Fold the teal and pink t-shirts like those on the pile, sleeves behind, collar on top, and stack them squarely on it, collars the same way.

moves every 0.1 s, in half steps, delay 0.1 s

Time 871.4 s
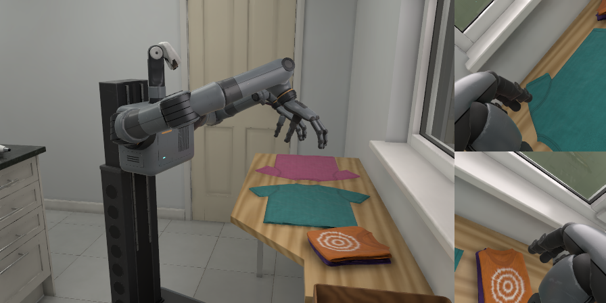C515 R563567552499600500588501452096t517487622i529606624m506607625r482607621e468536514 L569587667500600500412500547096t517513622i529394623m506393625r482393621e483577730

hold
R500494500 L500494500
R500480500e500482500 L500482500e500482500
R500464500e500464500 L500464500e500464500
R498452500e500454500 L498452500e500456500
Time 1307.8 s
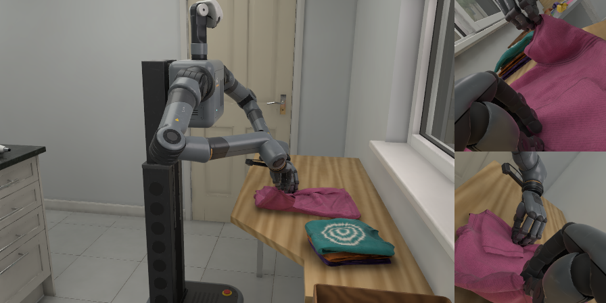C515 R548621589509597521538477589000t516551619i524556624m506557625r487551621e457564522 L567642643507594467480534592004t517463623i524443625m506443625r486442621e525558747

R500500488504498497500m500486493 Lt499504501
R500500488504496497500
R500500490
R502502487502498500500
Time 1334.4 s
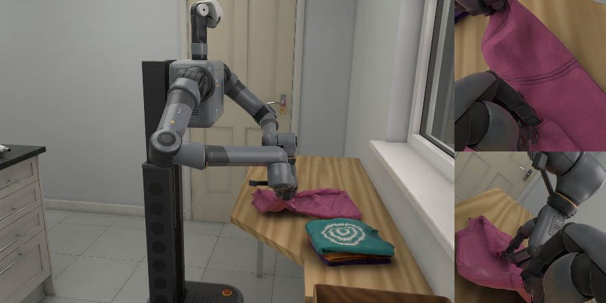C515 R548623572511592539526460588000t516553618i524557625m506556625r487550621e455566525 L556637613486588545474453584000t517451619i525439625m506446623r487448621e545572700

L498504490498500500500t505475485i498526489
L499504494t503483491i498521492m500506497r500499500
L500502498496500499500t501501500i499510497m500500499r500495500
L500500500493500497500t500515504i500501499m500493501r499492499
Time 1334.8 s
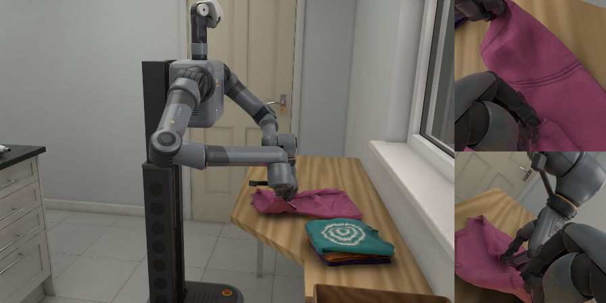C515 R548624572511592539526460588000t516553618i524557625m506556625r487550621e455566525 L556638610486589544474454585000t517451619i525439625m506446623r487448621e544572698

L500500500i500503499m500495501r499494500
L500500498496500499500t500520504i500497499m500490501r499492500
L500500498494500499500t499509502i500498500m500497501r500497500
L502500498491500497500t499507500i501494500m500494500r499494500
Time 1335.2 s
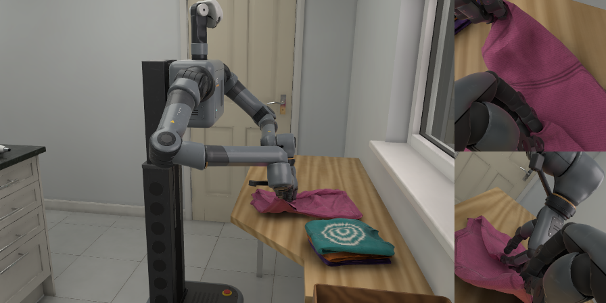C515 R548623572511592539526460588000t516553618i524557625m506556625r487550621e455566525 L556638610488591540473458587008t517465623i525441624m506440624r486441621e544573700

R500500500 L501498496491500497500t500501499i500497500m500499500r500497500
L501496494491500497500t500503499i501494500m500495500r499494500
L501496492489500498500t500501500i500498500m500498500r500498500
L500494490487500496500t500504500i500496500m500496500r500496500
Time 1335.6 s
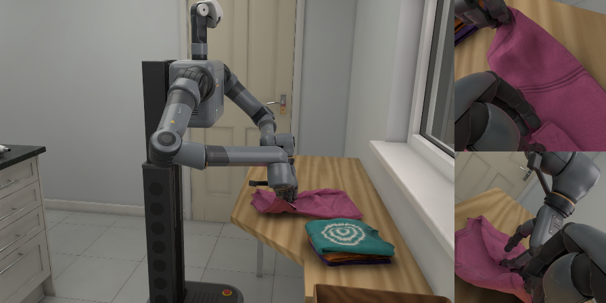C515 R548624572511592539526460588000t516553618i524557625m506556625r487550621e455566525 L556638609490593534472464589019t517471623i525435624m506436624r486435621e543574702

L503490491487500496500m500497500
L501488494489500496500t500503500i500497500r500497500
L502486498489500498500t500502500i500498500m500498500r500498500
L503478504487500498500
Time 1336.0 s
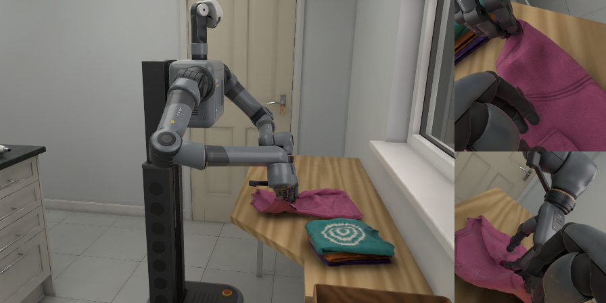C515 R548624572511592539526460588000t516553618i524557625m506556625r487550621e455566525 L557636606493596526472473592026t517475623i525432624m506431625r485431621e541574705

L505472505487500496500
L505468507487500496500e501490528
L504466511489500498500
L509468515489498498500
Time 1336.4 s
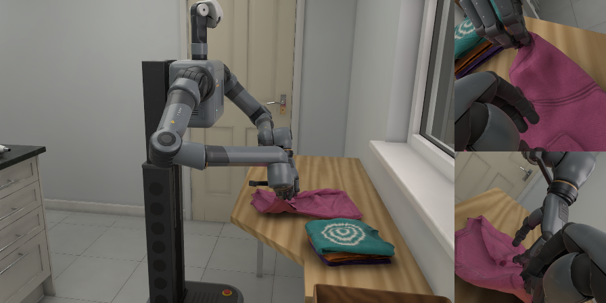C515 R548624572511592539526460588000t516553618i524557625m506556625r487550621e455566525 L557630607495598517471483594028t517476623i526431624m506430625r485430621e541573711

L512472520489498498500
L515472528489500498500
L517472538491500497500
L522474545491500497500
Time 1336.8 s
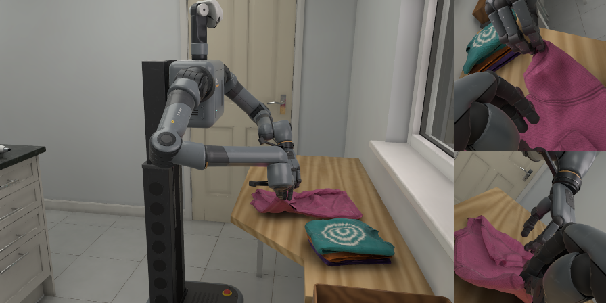C515 R548624572511592539526460588000t516553618i524557625m506556625r487550621e455566525 L560624611497600509470491595029t517476623i526431624m506430625r485430621e539571719

L523476549491500497500
L525476550491500497500
L523478549494500499500
L513486530496500499500
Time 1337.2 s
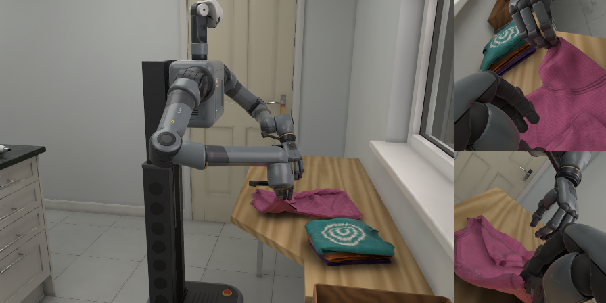C515 R548624572511592539526460588000t516553618i524557625m506556625r487550621e455566525 L565618622500600502470498595029t517476623i526431624m506430625r485430621e536566731

L506494509
hold
hold
hold
